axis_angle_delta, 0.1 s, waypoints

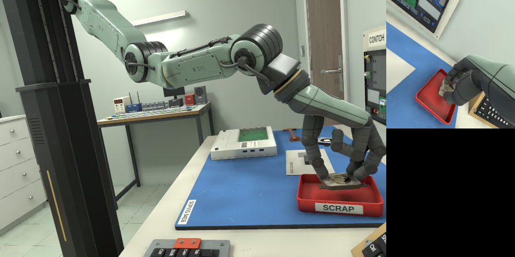R 781 -281 68, 0 0 -100, 100 9 0, 35, tips 18 30 149, 31 81 151, 8 87 150, -14 51 68. Base. Camera 723 -813 273, -36 91 -19, 93 34 -14

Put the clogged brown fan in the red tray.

position: 0.0 0.1 0.0; rotation: 0.02 0.13 -0.99 0.7; gripper: 2.0; thumb: 0.3 1.8 -0.5; index: -0.1 -1.1 -0.3; middle: 0.0 -0.7 -0.2; ring: 0.0 -0.1 0.1
base: 0.0 0.0 0.0
